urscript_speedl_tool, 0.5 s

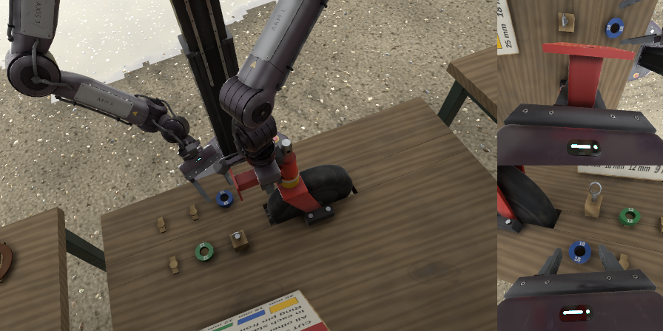R -200 837 449, 46 68 -57, -78 0 -63, 70. L -51 708 391, 2 100 0, -33 1 94, 30. Base. Camera 1614, -11 84 53, 99 13 0

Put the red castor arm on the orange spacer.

speedl(in_tool([-0.027, -0.003, 0.058, 0.00, 0.00, 0.00]), a=5) # right
rq_move(162) # right
speedl(in_tool([0.000, -0.001, 0.003, 0.00, 0.00, 0.01]), a=5) # left
rq_move(89) # left
set_base([0.000, 0.000, 0.000])
